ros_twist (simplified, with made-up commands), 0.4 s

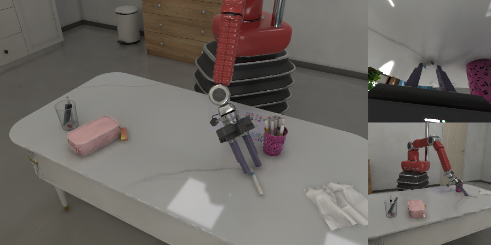R 293 713 21, -24 63 -74, -94 -35 0, 46. Camera 730 1416 765, -22 -79 -57, -96 27 -1

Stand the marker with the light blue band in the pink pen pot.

twist: {linear: {x: 0.000, y: -0.001, z: -0.009}, angular: {x: 0.01, y: -0.01, z: 0.00}}
gripper: {position: 0.000}
